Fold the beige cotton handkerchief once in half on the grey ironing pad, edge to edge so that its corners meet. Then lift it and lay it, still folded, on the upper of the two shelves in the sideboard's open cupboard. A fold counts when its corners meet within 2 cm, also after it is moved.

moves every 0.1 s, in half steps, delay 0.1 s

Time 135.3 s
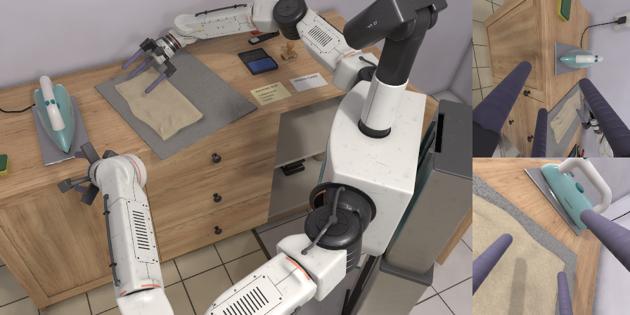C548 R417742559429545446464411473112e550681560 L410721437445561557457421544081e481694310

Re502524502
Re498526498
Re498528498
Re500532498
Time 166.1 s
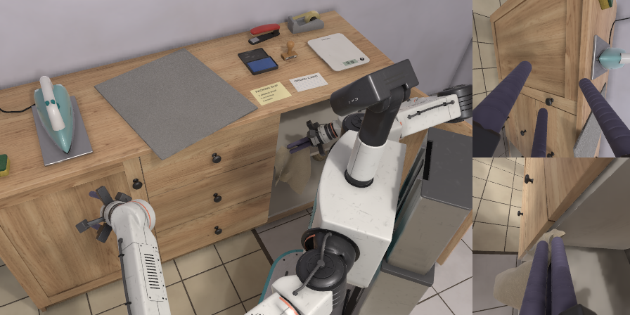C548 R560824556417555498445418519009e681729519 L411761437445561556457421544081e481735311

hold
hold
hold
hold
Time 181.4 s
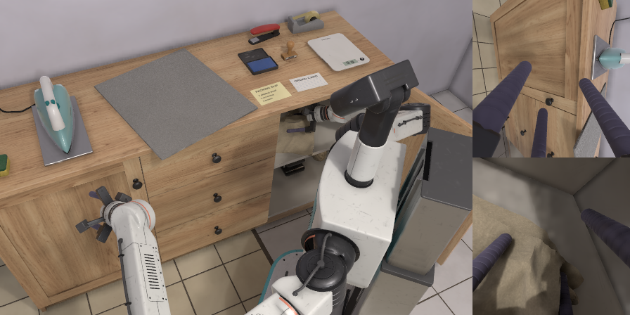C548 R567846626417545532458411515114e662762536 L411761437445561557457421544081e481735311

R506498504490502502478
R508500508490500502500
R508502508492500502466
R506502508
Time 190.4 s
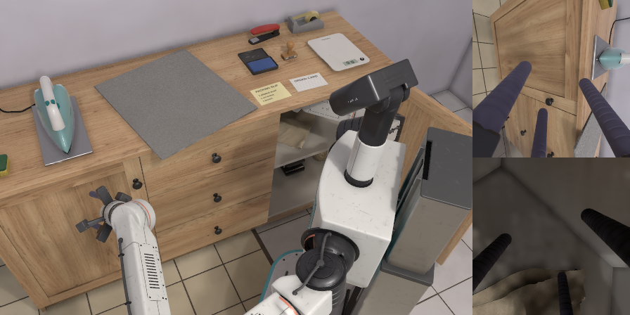C548 R550837648472561574476421556115e642777544 L411761438445561556457421544081e481735310

R493500514498508496500e475488523
hold
R500496498
hold
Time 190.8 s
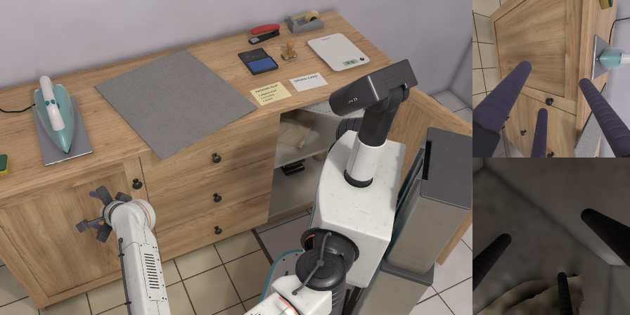C548 R546837654481563575477423559115e636774550 L411761438445561556457421544081e481735310

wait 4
R500496498
hold
hold
hold
R506494492508496504500
R511492485514492507500
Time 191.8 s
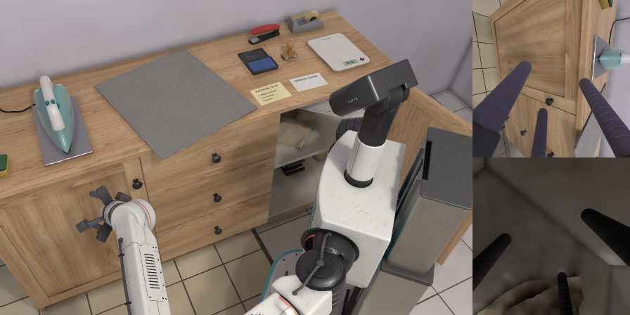C548 R546837654481563575477423559115e636774550 L411761438445561556457421544081e481735310

R519490479518488509500
R523486473525484511500
R529490469525478513500
R535494468521474515500e551528428
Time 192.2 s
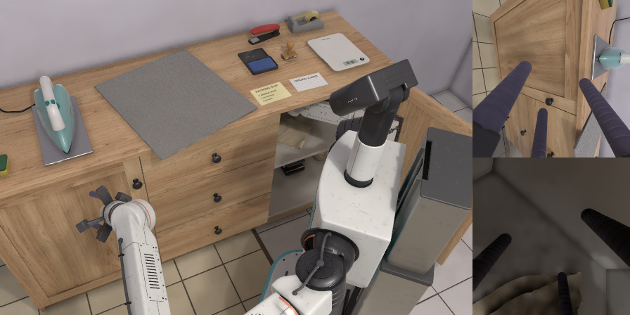C548 R550835649470551581477414546115e645780540 L411761438445561557457421544081e481735310

R535500472517470513500e548504448
R533504476513468511500e543486468
R527504485506466508500e534470490
R524502491502464504500
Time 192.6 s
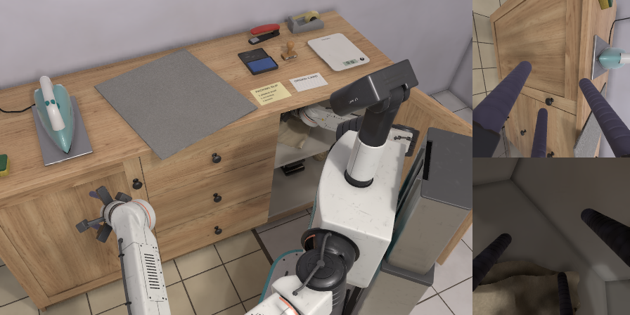C548 R557836643448537577478407530115e656781528 L411761437445561557457421544081e481735310

R520498495500462502500
R518498499498464500500
R514496503498466500500
R512494503500468500500e488460543
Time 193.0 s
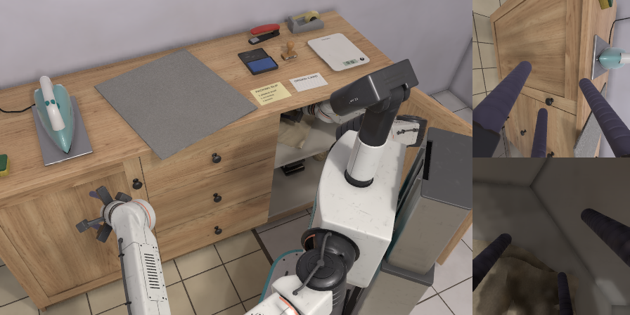C548 R561836642429536560472407523115e660771533 L411761438445561557457421544081e481735310

R510494502500474498500e488468535
R506496502500482498500
hold
R500496498500498500500
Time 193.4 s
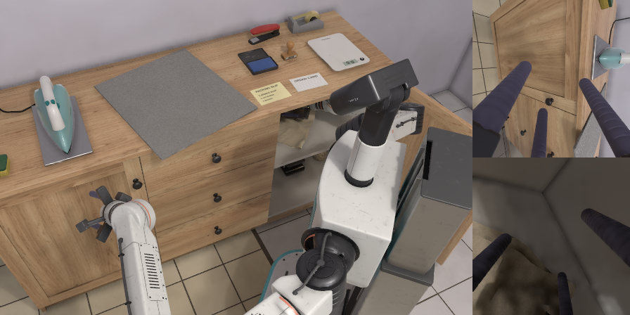C548 R564836643419537545467407517115e657765540 L411761438445561556457421544081e481735310

R500496498
hold
hold
R502508498498500498500
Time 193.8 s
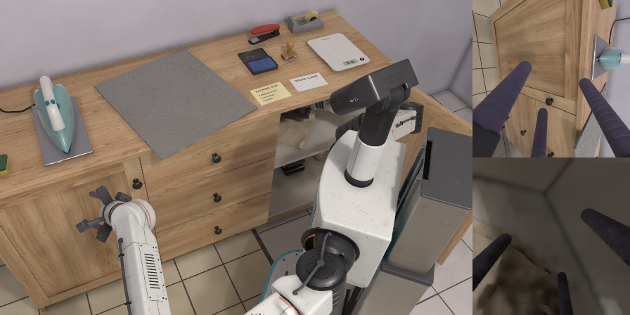C548 R564836643418537544467407517115e657764540 L411761438445561556457421544081e481735310

R504520498496500494500
R502526500496500492500
R500530500496502490500
R500524500496502492500
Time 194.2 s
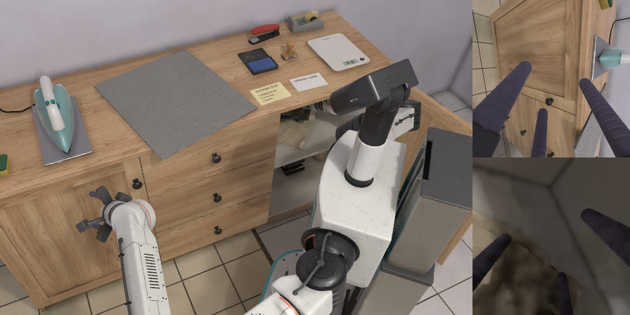C548 R564841643420542543463409520115e656763542 L411761438445561556457421544081e481735310

R500518498
R500514498498500498500
R500510500
R500506498
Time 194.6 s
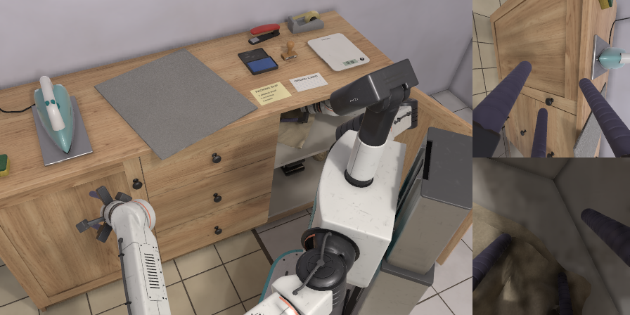C548 R564846644422545542460411522115e654764544 L411761438445561556457421544081e481735310

R502508498
R502508498
R502508498500500500496
hold
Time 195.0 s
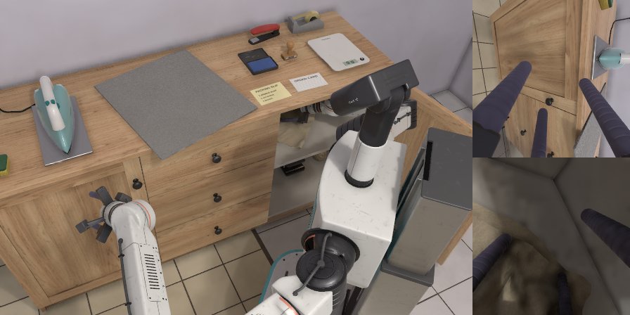C548 R563846644422545543460411522114e653764544 L411761437445561557457421544081e481734310

hold
hold
R502506498500500498492
R502508494
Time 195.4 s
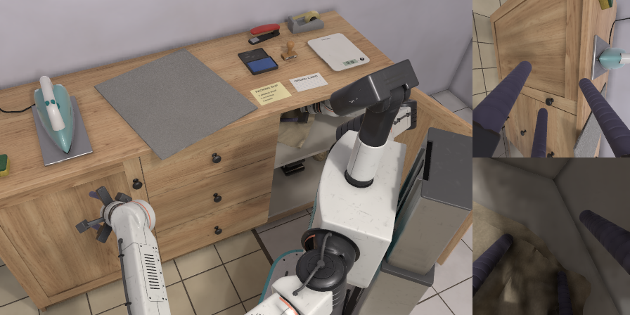C548 R563846643422545543460411522104e653764544 L411761437445561557457421544081e481735310

R500506492500500500491
R500508490
R500506490500500500492
R499508488
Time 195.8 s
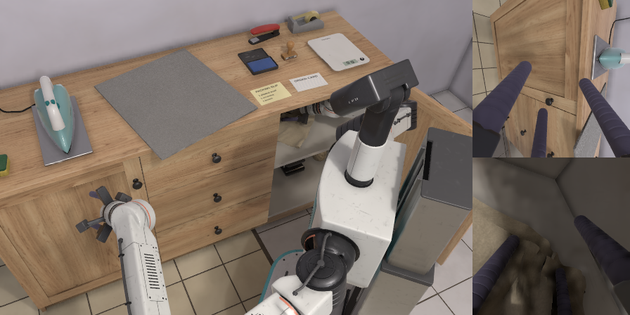C548 R563847642422545542460411522086e653765544 L411761437445561557457421544081e481735311

R499506488500500500492
R499508486
R499506488500500500492
R501508488
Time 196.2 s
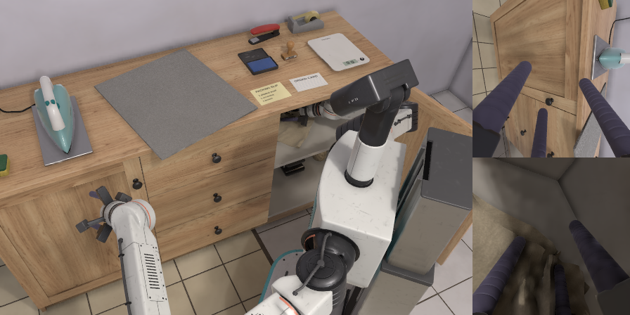C548 R563848640421545542460411521069e654766542 L411761437445561557457421544081e481735311

R500506490500500498492
R499508488
R500506490500500500491
R499508488
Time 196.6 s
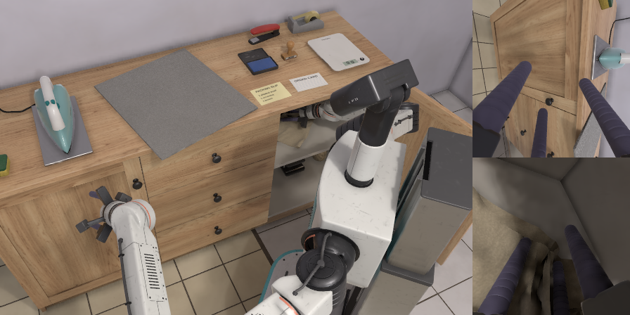C548 R562849638422545542460411521052e655766541 L411761437445561557457421544081e481735310

R500506490500500500496
R499508488
R500508490
R502508492
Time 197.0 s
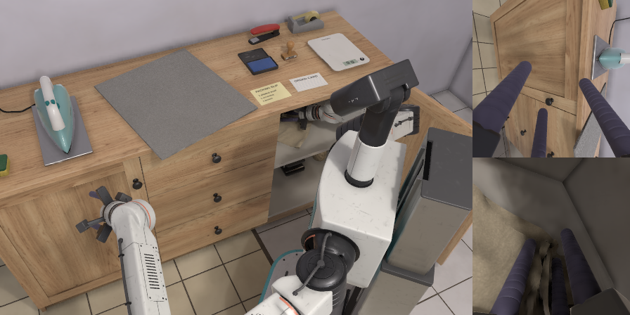C548 R562850637421545543461411521044e655767540 L411761437445561557457421544081e481735310

hold
hold
R502508492498500498494
R502510490498500498488
R502510490
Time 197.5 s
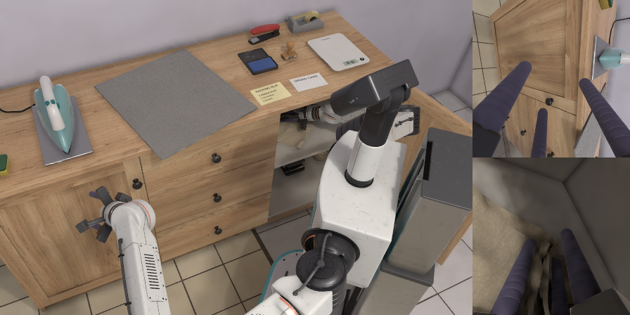C548 R562850636421545543461411522044e656767540 L411761437445561557457421544081e481735311

R500506492500500500494
R500508490
R502506492500500498495
R502508492
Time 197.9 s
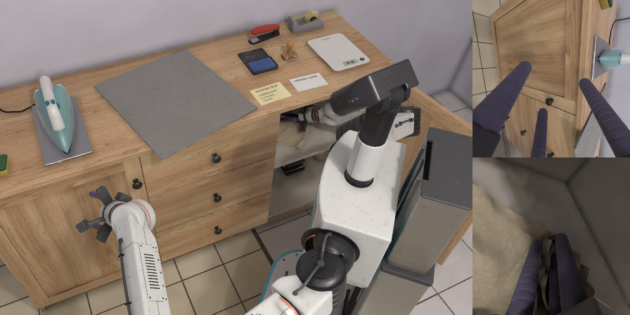C548 R561851634421545543461411522025e656768539 L411761437445561557457421544081e481735311

R500508492500500500494
R500508490
R502506490498500498493
R502508492498500498493
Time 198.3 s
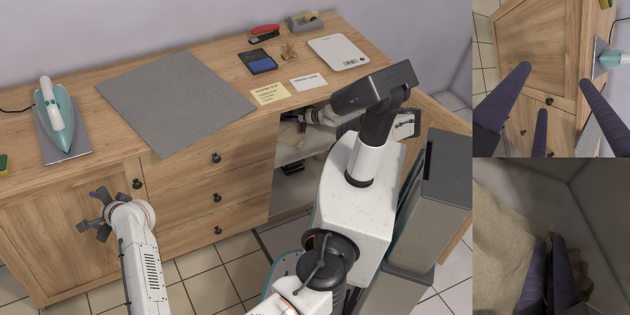C548 R561851633421544543461410521014e656769538 L411761437445561557457421544081e481735311

R500506494500498500495
R502506494500498498495
R502506496498500498495
hold
